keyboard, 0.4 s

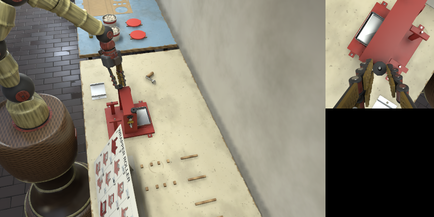R -190 971 1044, 18 97 -16, -65 -1 -76, 27. Base. Camera 1176, 3 74 67, 100 -4 0

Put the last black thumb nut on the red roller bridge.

> d2 r1 w1 e30 x10
